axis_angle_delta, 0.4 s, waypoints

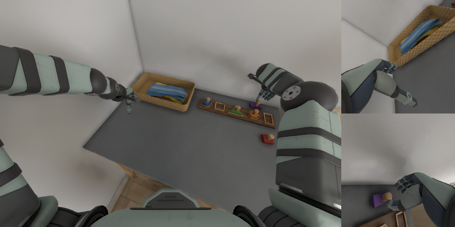R 621 -513 72, 0 1 -100, 38 -92 -1, 38, tips 12 14 104, 18 65 105, 3 64 106, -11 65 102. L 523 184 130, 0 0 -100, -100 1 0, 81, tips 13 11 103, 18 -85 105, 3 -90 105, -11 -90 103. Base. Head 0 52. Camera 131 -1 555, 62 0 -79, 0 -100 0

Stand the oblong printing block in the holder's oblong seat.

right position: -0.1 0.0 -2.9; rotation: -0.01 0.08 -1.00 0.4; gripper: 3.8; thumb: 0.0 0.0 0.0; index: 0.0 0.0 0.1; middle: 0.0 0.0 0.0; ring: 0.0 0.0 0.0
left position: 0.0 0.0 0.0; gripper: 8.0; thumb: 0.0 0.0 0.0; index: 0.0 -0.4 -0.2; middle: 0.0 0.1 0.0; ring: 0.0 0.0 0.0
base: 0.0 0.0 0.0
